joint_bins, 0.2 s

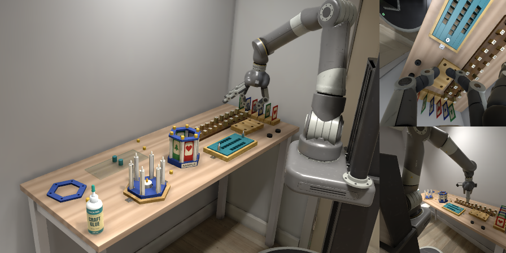R joints 95 14 49 115 -27 63 -62, 357 -354 161, 7 -1 -100, 100 6 6, 13, tips 0 -19 176, 30 125 157, 0 17 178, -30 125 157. Torso joints 646. Base. Camera 173 1352 788, 25 -88 -40, -96 -29 4

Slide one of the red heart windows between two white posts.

129 142 114 113 120 133 132 21 128 128 128 128 128 128 128 128 128 128 128 128 128 128 128 128
